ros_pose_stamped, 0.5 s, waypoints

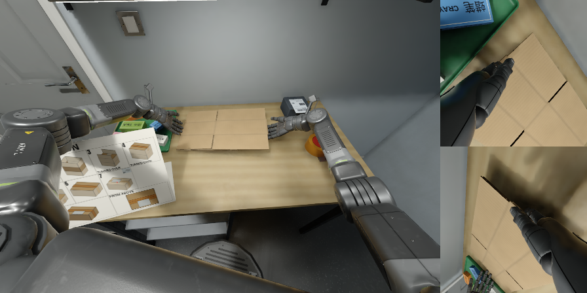R 648 -36 134, 8 100 -4, 38 -7 -92, 33, tips 58 101 78, 27 144 96, 4 153 102, -18 145 97, -40 123 85. L 601 311 104, 33 -91 -27, -34 -38 86, 29, tips 55 -104 74, 27 -144 97, 3 -152 103, -18 -144 99, -40 -123 85. Base. Head 14 52. Camera 65 20 645, 60 15 -79, 24 -97 0
right_pose: {position: {x: 0.6483, y: -0.0358, z: 0.1342}, orientation: {x: -0.711, y: -0.114, z: -0.163, w: 0.674}}
right_gripper: {position: 0.0327}
right_thumb: {thumb_x: 0.0576, thumb_y: 0.1011, thumb_z: 0.0779}
right_index: {index_x: 0.0268, index_y: 0.1441, index_z: 0.0962}
right_middle: {middle_x: 0.0041, middle_y: 0.1535, middle_z: 0.1021}
right_ring: {ring_x: -0.0178, ring_y: 0.1449, ring_z: 0.0969}
right_little: {little_x: -0.0400, little_y: 0.1230, little_z: 0.0851}
left_pose: {position: {x: 0.6010, y: 0.3105, z: 0.1043}, orientation: {x: 0.795, y: -0.045, z: 0.238, w: 0.557}}
left_gripper: {position: 0.0290}
left_thumb: {thumb_x: 0.0555, thumb_y: -0.1041, thumb_z: 0.0739}
left_index: {index_x: 0.0266, index_y: -0.1437, index_z: 0.0966}
left_middle: {middle_x: 0.0035, middle_y: -0.1524, middle_z: 0.1031}
left_ring: {ring_x: -0.0184, ring_y: -0.1438, ring_z: 0.0989}
left_little: {little_x: -0.0396, little_y: -0.1227, little_z: 0.0849}
base: {forward: 0.0000, left: 0.0000, turn_left: 0.000}
head: {pan: 0.239, tilt: 0.902}

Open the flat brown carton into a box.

right_pose: {position: {x: 0.6548, y: -0.0720, z: 0.1196}, orientation: {x: -0.702, y: -0.112, z: -0.165, w: 0.683}}
right_gripper: {position: 0.0295}
right_thumb: {thumb_x: 0.0559, thumb_y: 0.1044, thumb_z: 0.0742}
right_index: {index_x: 0.0268, index_y: 0.1431, index_z: 0.0972}
right_middle: {middle_x: 0.0043, middle_y: 0.1534, middle_z: 0.1024}
right_ring: {ring_x: -0.0178, ring_y: 0.1440, ring_z: 0.0977}
right_little: {little_x: -0.0400, little_y: 0.1229, little_z: 0.0852}
left_pose: {position: {x: 0.6015, y: 0.2883, z: 0.0998}, orientation: {x: 0.784, y: -0.042, z: 0.233, w: 0.574}}
left_gripper: {position: 0.0284}
left_thumb: {thumb_x: 0.0551, thumb_y: -0.1037, thumb_z: 0.0741}
left_index: {index_x: 0.0270, index_y: -0.1432, index_z: 0.0963}
left_middle: {middle_x: 0.0023, middle_y: -0.1517, middle_z: 0.1028}
left_ring: {ring_x: -0.0221, ring_y: -0.1421, ring_z: 0.1001}
left_little: {little_x: -0.0396, little_y: -0.1228, little_z: 0.0848}
